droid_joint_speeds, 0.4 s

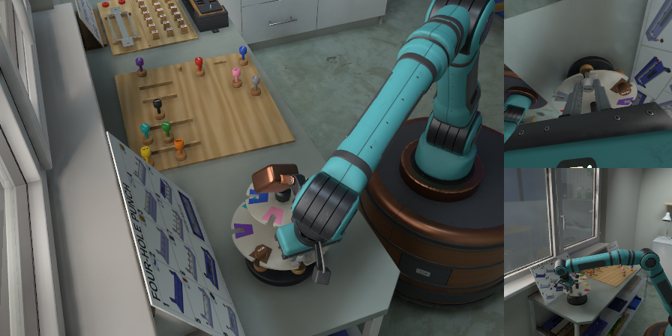R joints -35 27 74 -16 90 127, 768 417 123, 0 -33 -94, 100 0 0, 22. Camera 1050 970 956, -23 -67 -70, -94 35 -2

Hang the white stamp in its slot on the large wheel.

[0.00, 0.00, -0.02, 0.00, 0.02, 0.00, 0.66]
